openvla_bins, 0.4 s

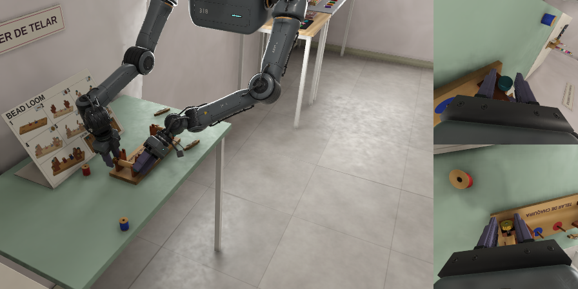R -389 57 1480, 7 70 71, 42 -67 62, 36. L -281 89 1445, -60 79 -11, -25 -32 -91, 41. Base. Camera 952, 1 -82 -57

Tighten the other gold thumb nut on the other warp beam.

127 128 129 47 104 160 98 128 128 127 199 148 101 110 128 128 128
